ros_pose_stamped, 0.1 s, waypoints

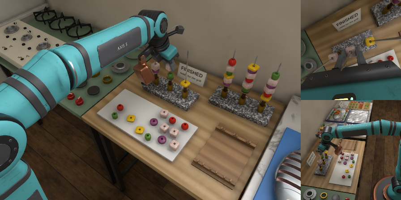R 756 -14 161, 34 -10 -93, -29 -96 0, 28. Camera 120 -371 737, 55 41 -73, 54 -84 -6
pose: {position: {x: 0.7565, y: -0.0137, z: 0.1608}, orientation: {x: 0.973, y: -0.143, z: 0.180, w: 0.026}}
gripper: {position: 0.0282}

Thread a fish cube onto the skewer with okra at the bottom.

pose: {position: {x: 0.7565, y: -0.0138, z: 0.1385}, orientation: {x: 0.973, y: -0.143, z: 0.179, w: 0.025}}
gripper: {position: 0.0267}
